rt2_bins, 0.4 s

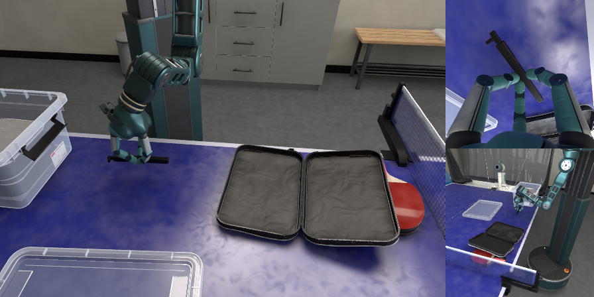R 278 -328 68, 0 0 -100, 25 97 0, 9, tips 0 -10 149, 18 11 152, -7 4 150. Camera 894 -543 601, -60 49 -63, 63 78 0

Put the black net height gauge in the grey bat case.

0 170 170 131 128 128 156 255 128 128 128 128 128 128 128 128 129
